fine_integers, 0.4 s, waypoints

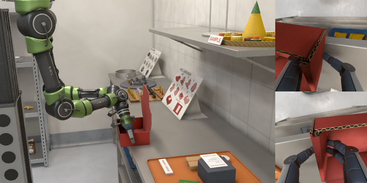R 490 -77 892, 27 6 -96, 8 99 8, 19, tips 0 -16 143, 12 20 146, -12 18 145. L 509 139 879, 32 -25 -91, 13 97 -23, 4, tips 0 10 143, 12 -10 143, -12 -11 145. Base. Camera 195 -1541 1571, 21 94 -27, 97 -23 -3
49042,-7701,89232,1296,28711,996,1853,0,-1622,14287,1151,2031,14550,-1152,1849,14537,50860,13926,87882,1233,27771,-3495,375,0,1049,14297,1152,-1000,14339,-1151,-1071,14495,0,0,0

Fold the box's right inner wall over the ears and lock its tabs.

48960,-8250,89286,1401,28541,3716,289,0,-106,13643,1152,380,13991,-1151,192,13974,50712,14102,87208,1217,27843,-3497,0,0,66,13969,1152,523,13637,-1151,647,13683,2,-14,-1
